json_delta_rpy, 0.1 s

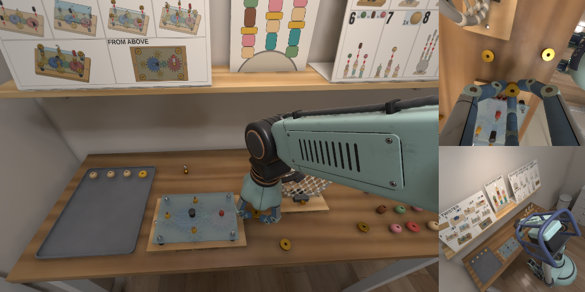R 346 98 67, 2 -2 -100, -96 29 -2, 21, tips 0 -18 146, 16 10 146, -16 9 146. Base. Head -3 42. Camera 104 206 518, 74 -4 -67, -5 -100 0

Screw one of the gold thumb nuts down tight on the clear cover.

{"arm": {"position": {"x": 4.2, "y": 7.0, "z": 4.3}, "rotation": {"roll": 0.1, "pitch": 0.0, "yaw": 1.2}, "grip": 0.04}}
